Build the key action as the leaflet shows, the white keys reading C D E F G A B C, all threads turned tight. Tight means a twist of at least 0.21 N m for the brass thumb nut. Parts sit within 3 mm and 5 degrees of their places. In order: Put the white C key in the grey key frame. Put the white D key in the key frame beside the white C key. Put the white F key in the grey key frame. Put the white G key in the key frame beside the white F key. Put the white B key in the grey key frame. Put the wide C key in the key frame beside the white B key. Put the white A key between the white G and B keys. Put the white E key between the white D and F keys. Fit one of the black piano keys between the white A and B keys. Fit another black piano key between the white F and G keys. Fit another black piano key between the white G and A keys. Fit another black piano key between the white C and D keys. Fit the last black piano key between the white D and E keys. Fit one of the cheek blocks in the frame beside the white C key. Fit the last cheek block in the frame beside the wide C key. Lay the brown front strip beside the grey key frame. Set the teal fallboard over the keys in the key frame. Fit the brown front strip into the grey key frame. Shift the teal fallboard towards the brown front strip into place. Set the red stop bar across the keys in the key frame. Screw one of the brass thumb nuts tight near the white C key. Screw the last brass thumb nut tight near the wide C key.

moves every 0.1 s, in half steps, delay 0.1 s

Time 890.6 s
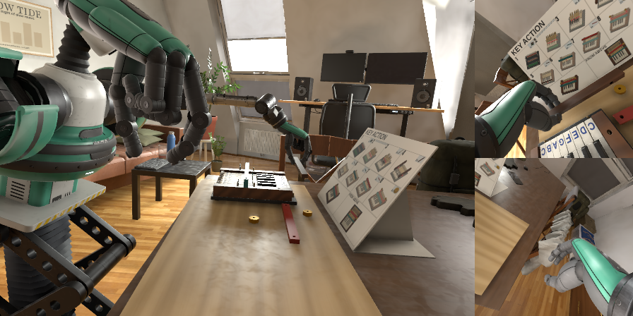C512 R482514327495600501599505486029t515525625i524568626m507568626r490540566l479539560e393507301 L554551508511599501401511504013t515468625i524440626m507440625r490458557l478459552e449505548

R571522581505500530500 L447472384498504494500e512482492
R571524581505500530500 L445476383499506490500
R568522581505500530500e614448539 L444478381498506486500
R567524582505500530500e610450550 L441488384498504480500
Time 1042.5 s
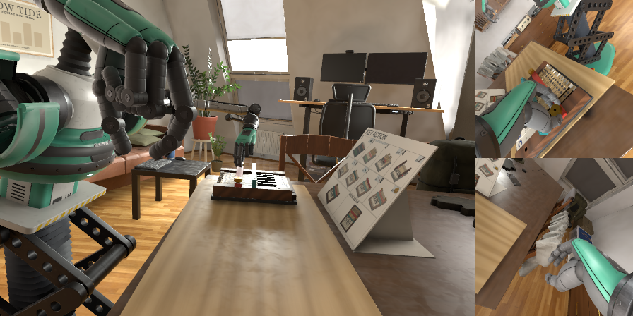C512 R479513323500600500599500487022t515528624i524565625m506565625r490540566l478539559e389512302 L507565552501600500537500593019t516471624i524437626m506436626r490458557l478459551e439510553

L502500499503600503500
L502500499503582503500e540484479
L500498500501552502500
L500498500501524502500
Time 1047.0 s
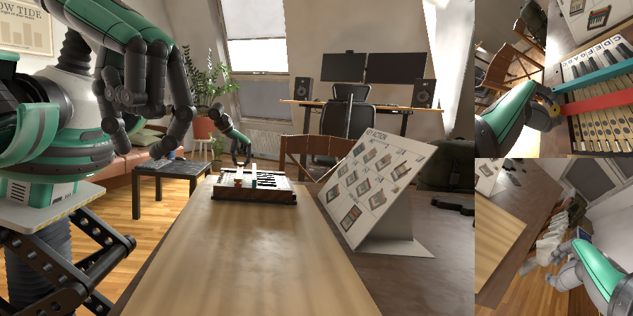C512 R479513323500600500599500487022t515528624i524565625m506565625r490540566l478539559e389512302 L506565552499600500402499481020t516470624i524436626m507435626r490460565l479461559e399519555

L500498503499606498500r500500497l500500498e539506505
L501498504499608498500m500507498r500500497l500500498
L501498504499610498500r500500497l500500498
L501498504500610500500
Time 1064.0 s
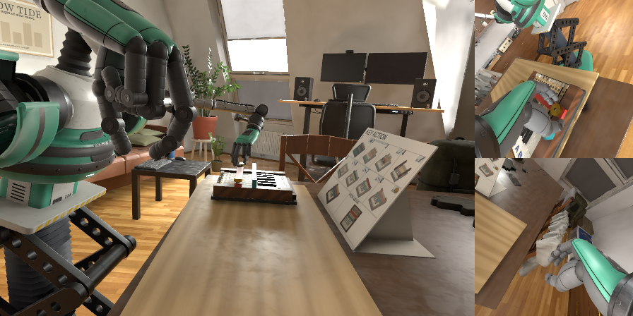C512 R479513323500600500599500487022t515528624i524565625m506565625r490540566l478539559e389512302 L507565552500600499555500583040t515481624i524426625m506426625r490459566l479461559e446509550

L499442498500498500500
L500440497500496500500e496484501
Re502500499 L500438497501496502500e499468498
Re502500499 L499432490501484502500e492462499
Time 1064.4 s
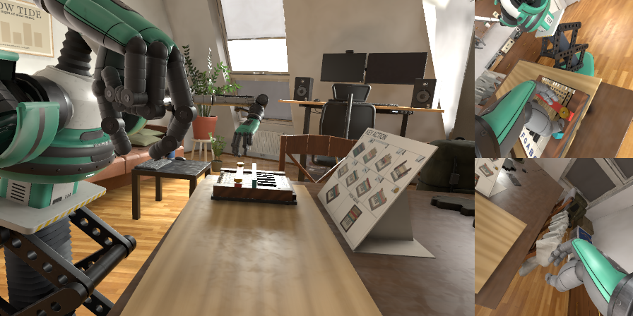C512 R479513323500600500599500487022t515528624i524565625m506565625r490540566l478539559e389512302 L507554552501600499554500584040t515481624i524426625m506426625r490459566l479460559e445507551

L502422475500462500500e474476507
L504424459500440500500
L505436451500426500500
L505448445500420500500
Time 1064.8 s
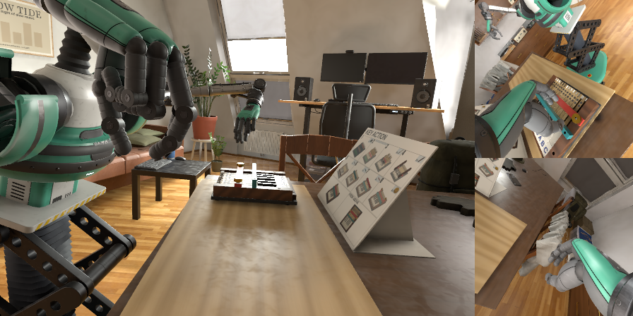C512 R479513323500600500599500487022t515528624i524565625m506565625r490540566l478539559e389512302 L508540547501600500534500594040t515481624i524426625m506426625r490460566l479460559e441502552

L505452445499418498500
L505452445499418498500
L505452445499418498500
L505454445499418498500
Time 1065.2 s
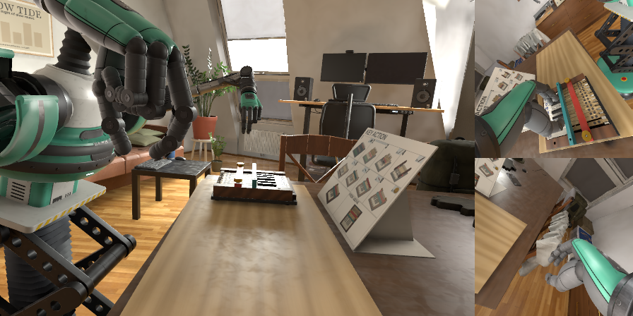C512 R479513323500600500599500487022t515528624i524565625m506565625r490540566l478539559e389512302 L509529537500600500479500598040t515481624i524426625m506426625r490460566l479460559e430508556

L505454445499420498500
L506456449499424498500
L506462455500432500500
L504470465500446500500
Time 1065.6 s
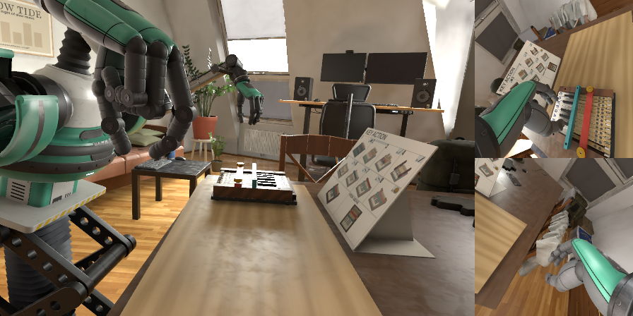C512 R479513323500600500599500487022t515528624i524565625m506565625r490540566l478539559e389512302 L510520526501600501431500572040t515481624i524426625m506426625r490459566l479460559e424512557

L502480475500462500500
L501486486499478498500
L500494494500490500500
hold
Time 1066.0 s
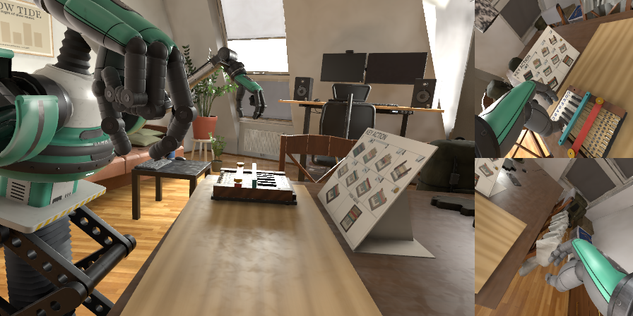C512 R479513323500600500599500487022t515528624i524565625m506565625r490540566l478539559e389512302 L511516521500600501413500549040t515481624i524426625m506426625r490460566l479460559e424512557

L500500500500500500500
hold
hold
hold
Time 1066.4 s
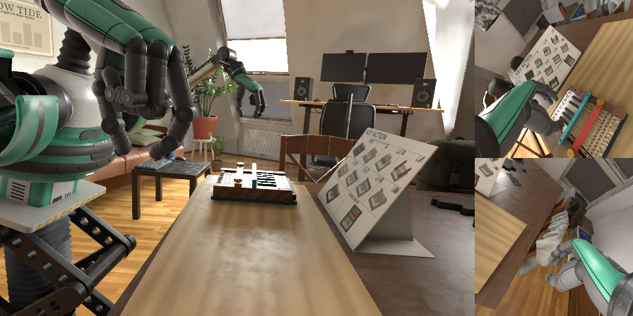C512 R479513323500600500599500487022t515528624i524565625m506565625r490540566l478539559e389512302 L511515520501600501412500548040t515481624i524426625m506426625r490459566l479460559e425512557

hold
hold
hold
hold
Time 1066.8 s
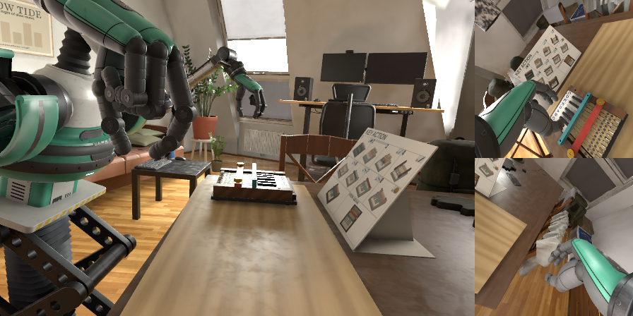C512 R479513323500600500599500487022t515528624i524565625m506565625r490540566l478539559e389512302 L511515520501600501412500548040t515481624i524426625m506426625r490459566l479460559e425512557

done
